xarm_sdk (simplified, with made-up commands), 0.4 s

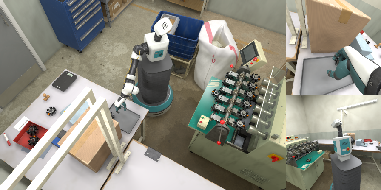R 556 -470 957, 31 7 -95, 21 -98 0, 26, tips 15 19 124, 15 75 125, 6 44 74, -10 40 66, -22 39 60. Base. Camera 1358 -500 2469, -51 14 -85, 26 96 0
arm.set_servo_cartesian([556.2, -470.0, 956.5, -180.0, -18.2, 12.0])
arm.set_gripper_position(227)
arm.move_thumb(15.2, 18.7, 124.0)
arm.move_index(15.2, 75.1, 124.9)
arm.move_middle(6.3, 43.7, 74.5)
arm.move_ring(-9.7, 40.3, 66.0)
arm.move_little(-21.5, 39.0, 59.6)
base.move(0.0, 0.0, 0.0)

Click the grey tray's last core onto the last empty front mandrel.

arm.set_servo_cartesian([556.0, -469.6, 956.8, -180.1, -18.2, 12.0])
arm.set_gripper_position(224)
arm.move_thumb(15.4, 18.5, 124.1)
arm.move_middle(6.3, 43.7, 74.8)
arm.move_ring(-9.8, 40.4, 65.3)
arm.move_little(-21.2, 38.3, 59.4)
base.move(-2.6, 1.5, -5.6)
